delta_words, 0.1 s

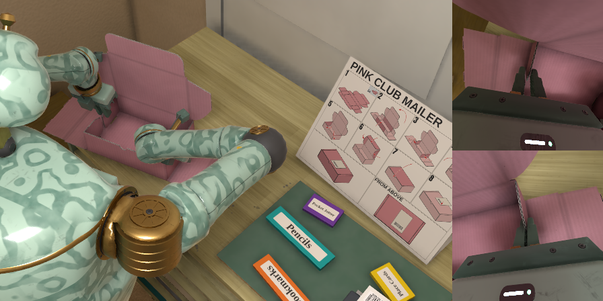R -111 1089 892, 26 77 58, 91 0 -42, 2. L -330 1057 994, 9 97 21, 91 1 -41, 12. Base. Camera 1118, 0 78 63, 100 0 0

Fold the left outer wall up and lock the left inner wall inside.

R right 3 down 6 away 1 tipaway 0 close 2 L left 12 up 36 away 7 tipnear 6 tipleft 2 B500500500
